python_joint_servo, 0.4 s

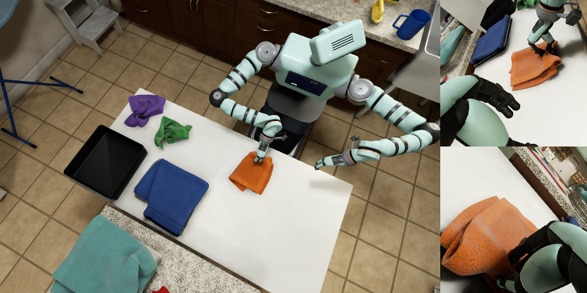R joints 78 41 -70 119 65 -114 128, 513 -44 828, 15 0 -99, 99 0 15, 7, tips 12 29 105, 17 49 106, 0 49 105. L joints 78 91 -48 120 126 -69 14, 475 218 985, 0 0 -100, -57 82 0, 45, tips 12 -11 104, 18 -68 105, 4 -67 105. Torso joints 159. Base. Camera 972 -49 2014, -34 -16 -93, -45 89 1
right.servo_j([1.367, 0.720, -1.223, 2.085, 1.140, -1.994, 2.242])
right.gripper.move(0.007)
right.move_thumb(0.012, 0.029, 0.105)
right.move_index(0.017, 0.049, 0.106)
right.move_middle(0.000, 0.049, 0.105)
left.servo_j([1.366, 1.589, -0.842, 2.103, 2.198, -1.207, 0.245])
left.gripper.move(0.045)
left.move_thumb(0.012, -0.011, 0.104)
left.move_index(0.018, -0.068, 0.105)
left.move_middle(0.004, -0.067, 0.105)
torso.move(0.159)
base.move(0.000, 0.000, 0.000)

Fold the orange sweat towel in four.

right.servo_j([1.382, 0.721, -1.215, 2.076, 1.174, -2.001, 2.232])
right.gripper.move(0.001)
right.move_thumb(0.018, 0.068, 0.081)
right.move_index(0.016, 0.022, 0.091)
right.move_middle(0.004, 0.035, 0.098)
left.move_thumb(0.013, -0.010, 0.105)
left.move_index(0.018, -0.068, 0.106)
left.move_middle(0.004, -0.068, 0.105)
